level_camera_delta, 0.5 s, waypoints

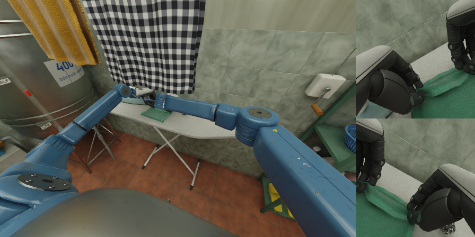R -66 548 745, -3 95 32, 36 -29 89, 0, tips 21 54 176, 30 73 178, 6 74 177, -18 70 173, -39 73 155. L -189 549 802, 33 93 14, -47 29 -83, 2, tips 21 -53 176, 30 -79 177, 5 -73 179, -18 -71 173, -39 -74 155. Camera 1464, 0 66 76, 100 0 0

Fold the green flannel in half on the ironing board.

R500502502500500500500t502504499i499495498m500499500l500500500 L500500500500500500498t500497499i500500500m500502499r500499500l500500500
